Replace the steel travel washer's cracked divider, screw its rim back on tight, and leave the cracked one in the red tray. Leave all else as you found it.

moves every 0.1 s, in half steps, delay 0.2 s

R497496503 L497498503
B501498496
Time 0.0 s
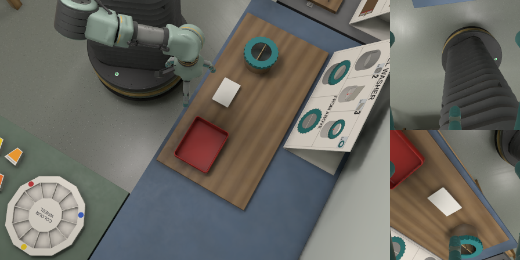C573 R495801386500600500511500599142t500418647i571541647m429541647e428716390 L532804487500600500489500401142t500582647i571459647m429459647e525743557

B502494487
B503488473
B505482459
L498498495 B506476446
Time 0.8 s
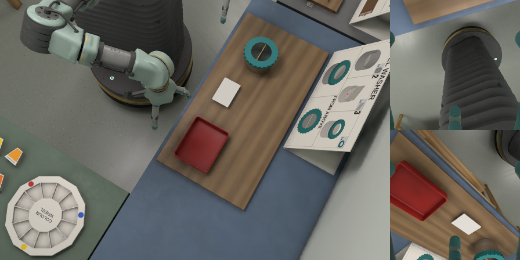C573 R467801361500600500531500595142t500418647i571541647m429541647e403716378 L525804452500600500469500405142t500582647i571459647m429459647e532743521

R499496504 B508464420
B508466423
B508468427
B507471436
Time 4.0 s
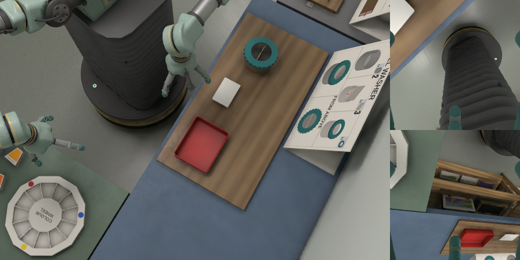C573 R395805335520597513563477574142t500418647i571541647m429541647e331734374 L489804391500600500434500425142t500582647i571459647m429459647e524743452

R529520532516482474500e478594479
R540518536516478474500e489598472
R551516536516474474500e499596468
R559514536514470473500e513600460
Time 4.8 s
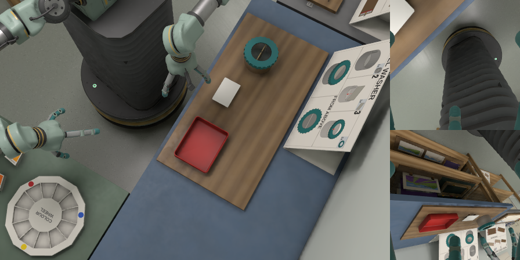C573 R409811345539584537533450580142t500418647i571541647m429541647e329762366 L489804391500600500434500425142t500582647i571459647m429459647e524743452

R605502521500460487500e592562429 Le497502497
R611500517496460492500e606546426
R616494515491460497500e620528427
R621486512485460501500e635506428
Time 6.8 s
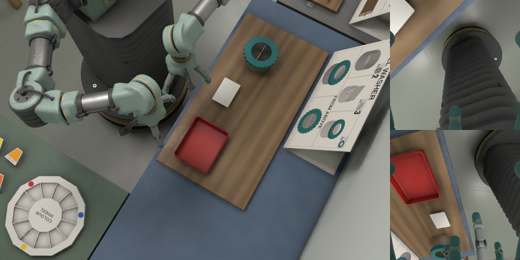C573 R470789350501600504470497595142t500418647i571541647m429541647e400742346 L490804391500600500434500425142t500582647i571459647m429459647e524743452

hold
R501494503
hold
hold
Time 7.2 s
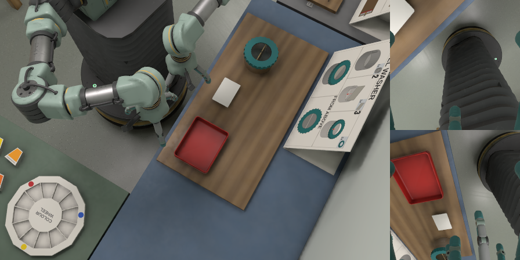C573 R471787350500600501470499595142t500418647i571541647m429541647e401740347 L489804391500600500434500425142t500582647i571459647m429459647e524743452

hold
hold
R500494506
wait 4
Rt500507500i494496500m506496500 L524498515500520500500t500495500i496503500m504503500
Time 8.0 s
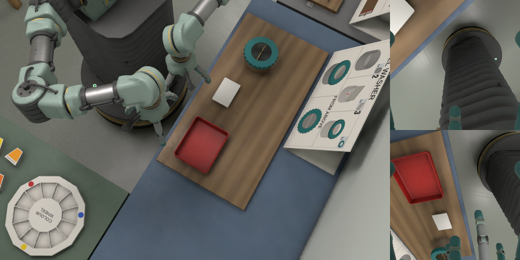C573 R471787350500600501470499595142t500418647i571541647m429541647e402739347 L489804391500600500434500425142t500582647i571459647m429459647e524743452

Rt500512500i490494500m510494500 L556498529500544500500
Rt500511500i490494500m510494500 L594498547500572500500t500495500i496502500m504502500
Rt500503501i497498501m503498501 L621498559500594500500t500498501i496502501m504502501
Rt500512503i482490503m518490503 L637500569500606500500t500488503i484509504m516509504
Rt500499499i498499499m502499499 L645500570500614500500t500498501i496502501m504502501
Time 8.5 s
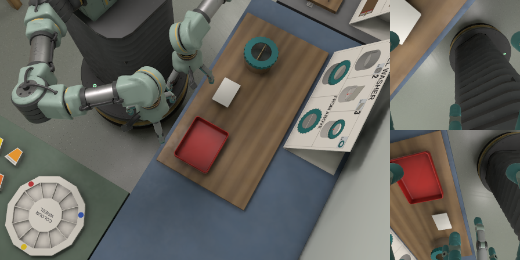C573 R471787350500600501470499595124t500430647i560535647m440535647e402739347 L498804395500600500418500442137t500576647i566462647m434462647e531741460

Rt500499498 L646502572500616500500t500490501i486508502m514508502
Rt500499499i500500499m500500499 L646502572500618500500t500503499i502499499m498499499
Rt500500499i504502499m496502499 L648504573500618500500t500505498i508495497m492495497
L646504572500616500500
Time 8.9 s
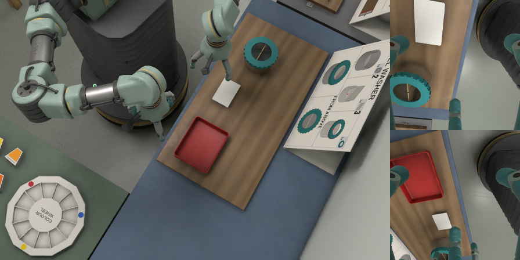C573 R471787350500600501470499595116t500431647i556532647m444532647e401740347 L520805405500600500400500499113t500568649i555468650m445468650e540740475

L639506568500610500500i507496498m493496498
L626506563500600500500
L599504549501576498500
L569504538501552498500e497476520
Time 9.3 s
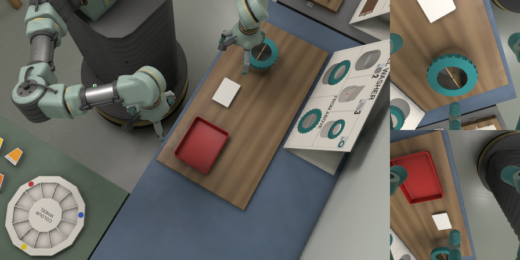C573 R471787350500600501470499595119t500432646i558533647m442533647e401740347 L543806416499600500418499557133t500575647i564463647m436463647e545740488

L544502527499528497500e483452506
hold
hold
hold
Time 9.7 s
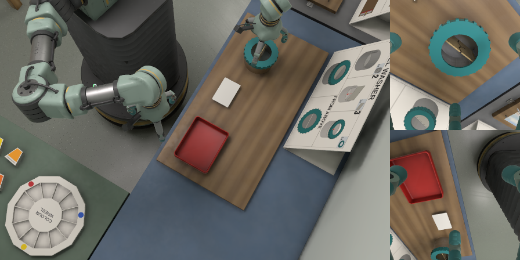C573 R471787350500600501470499595120t500432646i559534647m441534647e401739347 L555807422500600500438500578134t500575647i565463647m435463647e544735491

hold
hold
hold
hold
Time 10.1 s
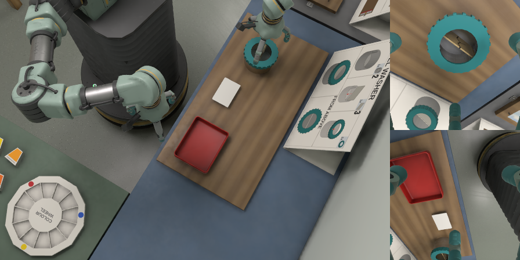C573 R471787350500600501470499595120t500432646i559534647m441534647e401740347 L555807422500600500438500578134t500575647i565463647m435463647e544734491

R497498503
hold
hold
R497496501
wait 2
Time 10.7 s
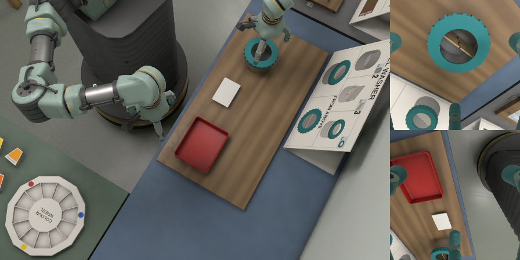C573 R471787350500600501470499595120t500432646i559534647m441534647e401740347 L555807422500600500438500578134t500575647i565463647m435463647e544734491

hold
L507526505502490501500
L510556508502480501500
L511586510502474501500
L507596511500474500500
L504590508
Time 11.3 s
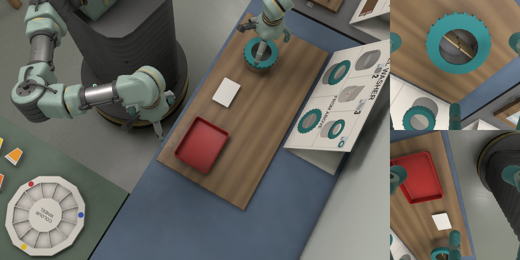C573 R470787350500600501470499595120t500432646i559534647m441534647e401739347 L556813423500600501432499573134t500575647i565463647m435463647e545738491

R499498504 L500574506500490500500
L499546504
L499524504
hold
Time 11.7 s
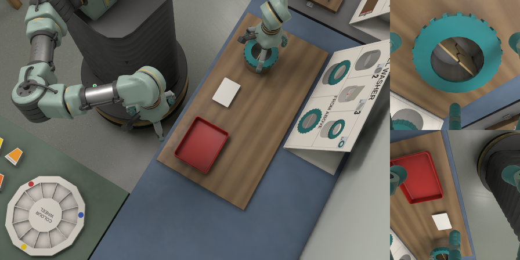C573 R471787350500600501470499595120t500432646i559534647m441534647e401739347 L557826424500600501426499568134t500575647i565463647m435463647e547745490

hold
hold
hold
hold
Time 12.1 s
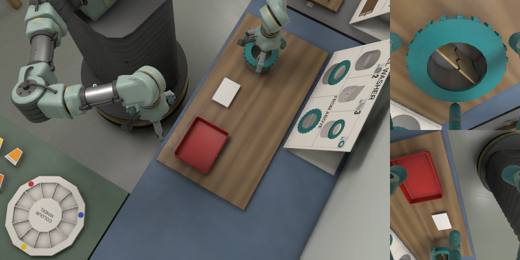C573 R471787350500600501470499595120t500432646i559534647m441534647e401740347 L557827424500600501426499568134t500575647i565463647m435463647e548746490

L497496501
L497494503
hold
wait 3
L497500501498500499500t500490500i493504500m507504500
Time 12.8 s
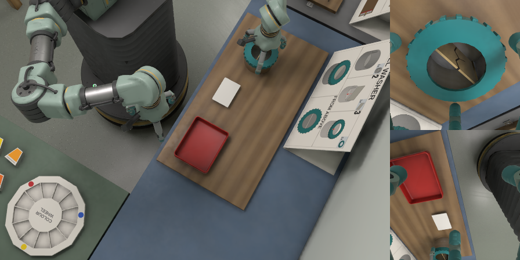C573 R471787350500600501470499595120t500432646i559534647m441534647e401740347 L557827424500600501426499568134t500575647i565463647m435463647e547746490

L497502501t500486500i490506500m510506500
Li490506500m510506500
L497502503498500499500t500496500i490506500m510506500
Lt500503501i497502501m503502501
L499502502t500488502i480511501m520512501
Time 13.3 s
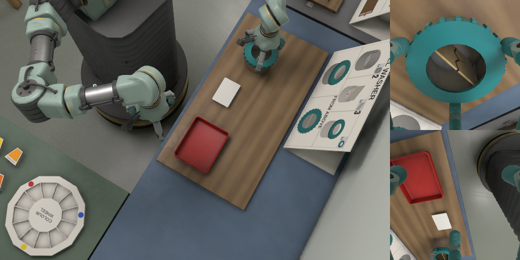C573 R471787351500600501470499595120t500432646i559534647m441534647e401740347 L557828424500600500426500568112t500565647i555468647m445468647e548746491

L497508501t500472500i463521495m537521495
L497518503t500465497i454526489m547526489
L497526503
L499528504
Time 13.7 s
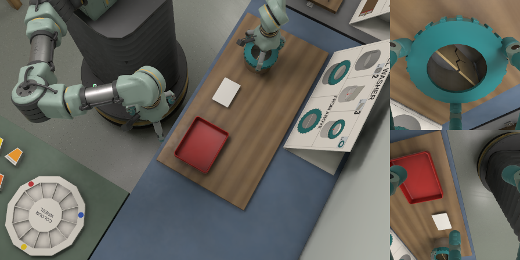C573 R470787350500600501470499595120t500432646i559534647m441534647e401740347 L557828424500600499426501568108t500564648i553470647m446470647e548746491

L499528504502496501500
L499526504501488503500t500467498
L499524504501474503500
L499524504499458502500
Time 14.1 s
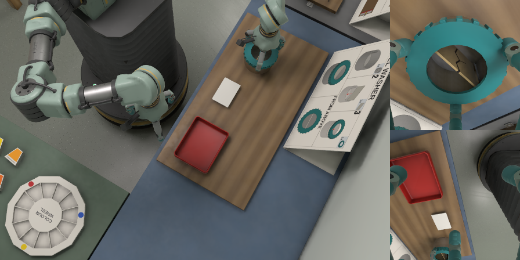C573 R470787351500600501470499595120t500432646i559534647m441534647e401740347 L557828424500600499425501566108t500564647i554472647m447470647e548747490

L497524503500440500500
L497522503500426500500
L497522503502430501500
L497522503502450501500
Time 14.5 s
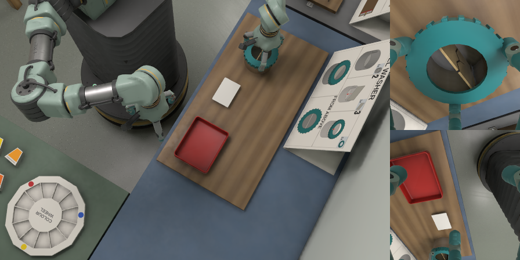C573 R470787351500600501470499595120t500432646i559534647m441534647e402740347 L557828424501600499409501541108t500564647i553471647m447470647e548747491

hold
hold
hold
hold
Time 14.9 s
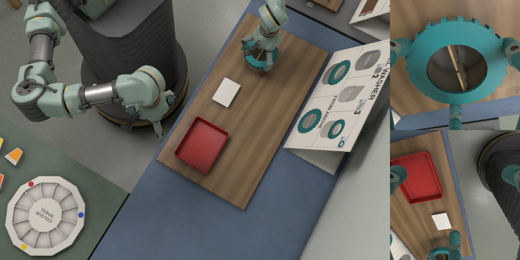C573 R470787351500600501470499595120t500432646i559534647m441534647e402740347 L557828424501600500404501526108t500564647i553471647m447470647e548747491

L497518503501482503500
L497514503501464503500
L497514503501432503500
L497514503501406503500
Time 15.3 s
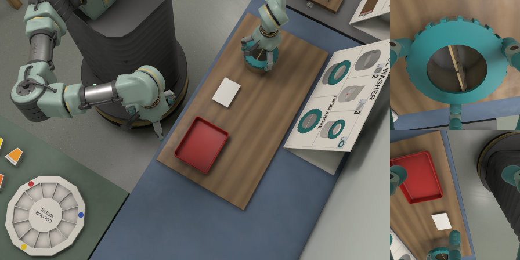C573 R470787351500600501470499595120t500432646i559534647m441534647e401740347 L557828424500600500401500516108t500564647i553471647m447470647e548747491

L497514503500382500500
L497514503500366500500
L497514503499356502500
L497514503499352502500
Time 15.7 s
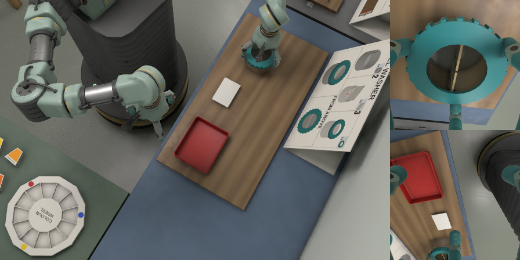C573 R470787351500600501470499595120t500432646i559534647m441534647e401740347 L557828424501600500410500456108t500564647i553471647m446470647e548748491

L497514503499350502500
L497514501499350502500
L497514501499350502500
L497514501499350502500e502512494
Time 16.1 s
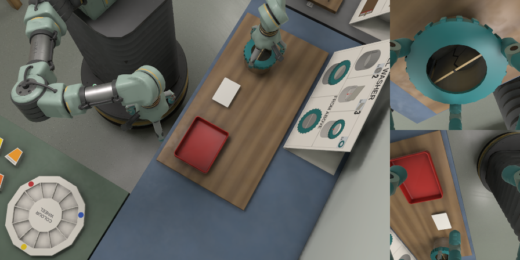C573 R470787351500600501470499595120t500432646i559534647m441534647e401740347 L557828425500600500459500409108t500563647i553471647m447470647e549749492

L497514501500350500500
L497514501500350500500
L498514499500350500500
L500514500498350499500
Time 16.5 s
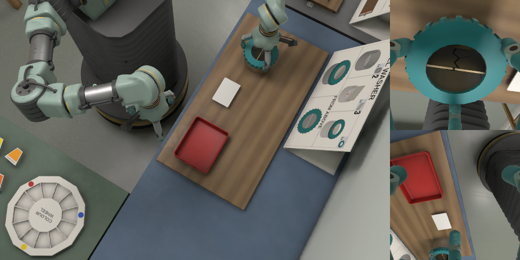C573 R470787351500600501470499595120t500432646i559534647m441534647e401740347 L556828424500600500537500407108t500563647i554471647m447469647e549749492

L500514500498350499500
L500514500500350500500
L500514500500350500500
L500514500500350500500
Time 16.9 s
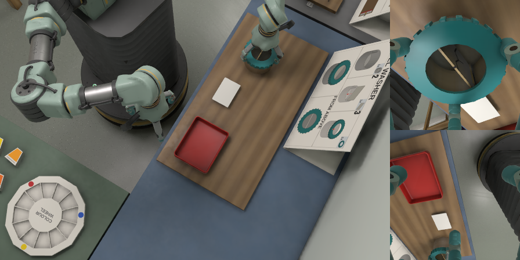C573 R470787351500600501470499595120t500432646i559534647m441534647e401740347 L556828424500600500592500462108t500563647i554471647m448469647e549750492

L501514503500350500500
L501514503500350500500
L501514503500350500500
L501514503500350500500
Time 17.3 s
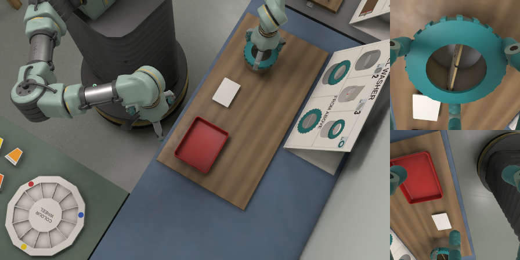C573 R470787350500600501470499595120t500432646i559534647m441534647e401740347 L556828424500600500592500539108t500563647i554471647m448469647e550752492

L501514503500350500500e502518494
L501514503502350501500
L501514504502350501500
L501514504502356501500
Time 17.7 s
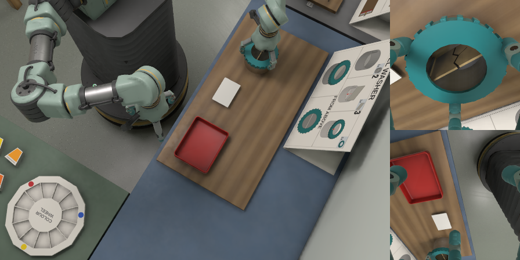C573 R470787351500600501470499595120t500432646i559534647m441534647e401740347 L556827423500600500536500593108t500564647i554471647m447470647e550753492

L499514504502382501500e509560503
L497514503500414500500e514604509
Re504502499 L499514504500438500500e511634506
L499514504500450500500e504632499
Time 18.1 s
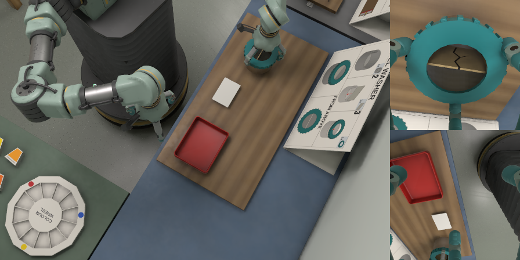C573 R470787351500600501470499595120t500432646i559534647m441534647e401740347 L557827423500600500467500594108t500564647i553471647m447470647e551759493

L499514504502454501500e496620494
L498514506502456501500e491606490
L498514506502462501500e489586490
L498514506501474503500e491560490
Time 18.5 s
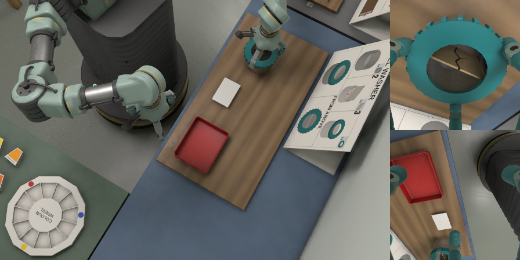C573 R470787351500600501470499595120t500432646i559534647m441534647e401740347 L557827424500600500445500584108t500564647i553471647m447470647e552777493

hold
hold
hold
hold
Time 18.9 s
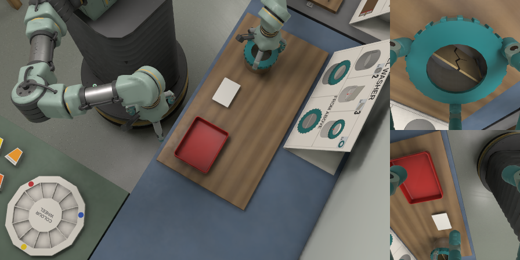C573 R470787350500600501470499595120t500432646i559534647m441534647e401740347 L557827424500600500438500579108t500564647i553471647m447470647e551783492

L497506503t500471499i461521493m539522493
L496498505t500488501i483509500m517510500
L496496505t500501500i500500501m500500501
L496496505500500500500t500502500i501499500m499499500
L497498503500504500500t500503500i502499500m498499500
L497498503500514500500t500504500i503499500m497499500
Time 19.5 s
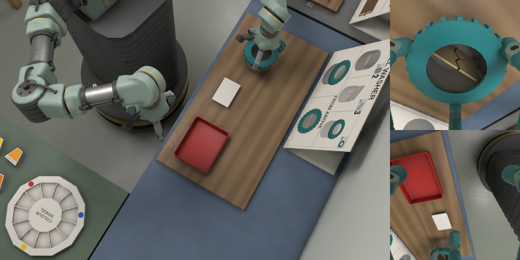C573 R471787350500600501470499595120t500432646i559534647m441534647e401740347 L557827424499600500438500579111t500565647i555470647m445469647e551783492

L497498503500540500500t500506499i507496500m493496500
L499496502500568500500i505496500
L499496502500602500500t500502500m497497500
L497496501500626500500m500499500
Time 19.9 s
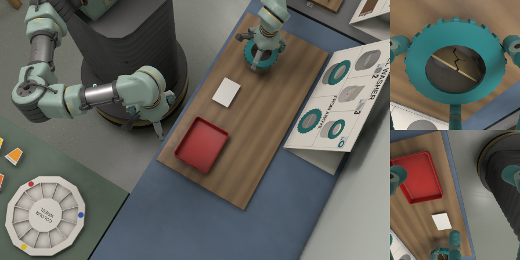C573 R471787351500600501470499595120t500432646i559534647m441534647e401740347 L556827424500600500447500585123t500571647i560467647m440466647e551782493

L497498501500642500500t500499500
L497498501500650500500
L497498503500654500500
L497496503500654500500
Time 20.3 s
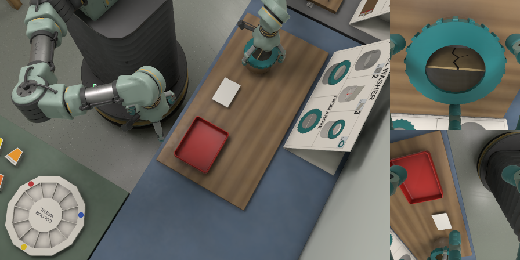C573 R471787350500600501470499595120t500432646i559534647m441534647e401740347 L556827424500600501521499598126t500571647i561465647m439464647e552777493

L497498503500654500500
L499498504500654500500
L499498504500654500500
L499498504500654500500
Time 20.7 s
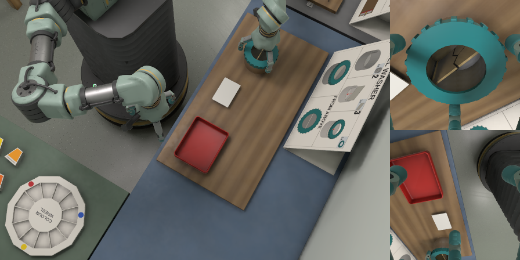C573 R471787350500600501470499595120t500432646i559534647m441534647e401740347 L556827424500600501586499551126t500571647i561465647m439464647e552771494

L499496504500654500500
L499496504500654500500
L499496504500654500500
L499498504500654500500
